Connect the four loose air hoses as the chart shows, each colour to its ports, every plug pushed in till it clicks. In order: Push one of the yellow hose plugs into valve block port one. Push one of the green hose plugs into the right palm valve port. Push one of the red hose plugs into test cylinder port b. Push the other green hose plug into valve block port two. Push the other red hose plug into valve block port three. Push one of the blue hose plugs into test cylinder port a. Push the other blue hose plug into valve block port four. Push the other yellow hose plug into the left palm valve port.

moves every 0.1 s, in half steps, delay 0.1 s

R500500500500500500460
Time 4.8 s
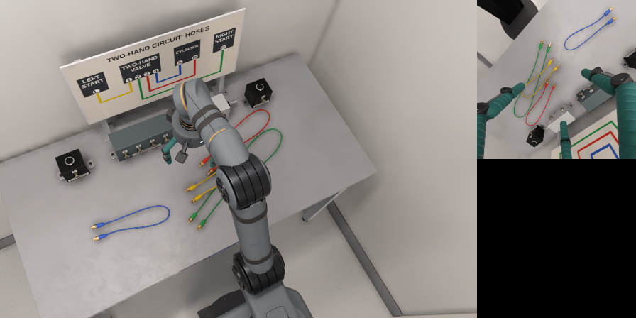C566 R496759365500600500411500454128e523675314

R501502502505488496460
R501506504513470489460
R502510506518458485460
R505512507519452483460
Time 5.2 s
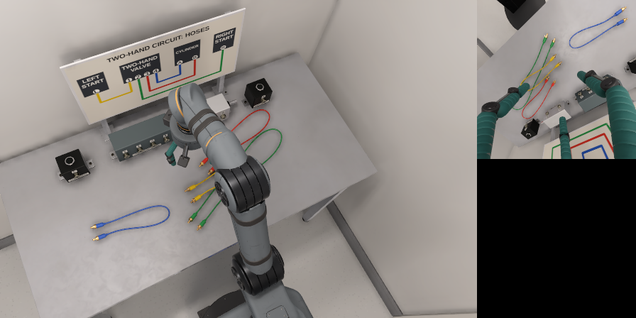C566 R497760366504600507419508442109e522674312

R508514510517448481460
R507516513517444481460
R507518513517442481460
R507522513514440480460
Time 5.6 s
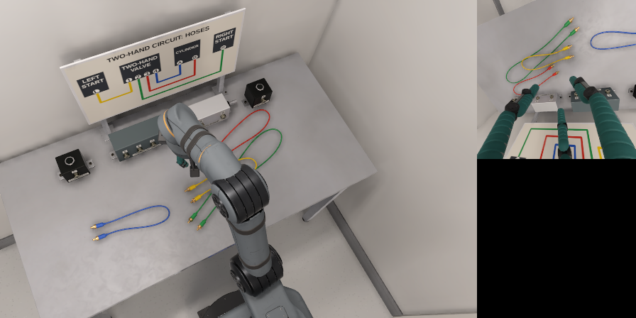C566 R498764368512596524451527417073e521672306

R507524514512438479460
R510528516512436479500
R510530516510436482500
R509530514507436483500
